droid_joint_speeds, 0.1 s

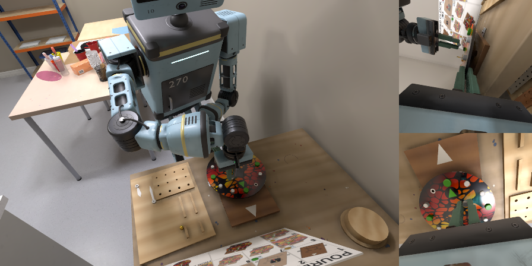R joints 102 20 -83 79 -99 92 -107, 552 -92 79, -1 0 -100, -25 -97 1, 12. L joints 24 4 -64 104 -80 -61 -13, 413 -47 34, 100 -8 0, 0 -1 -100, 6. Torso joints 449. Base. Camera 873 -361 685, -65 33 -69, 51 85 -8

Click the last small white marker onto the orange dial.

[0.09, -0.85, -0.02, -1.35, -0.01, -0.08, -0.49, 1.00, 0.00, 0.00, 0.00, 0.00, 0.00, 0.00, 0.00, 1.00, 0.000, 0.000, 0.000, 0.00]
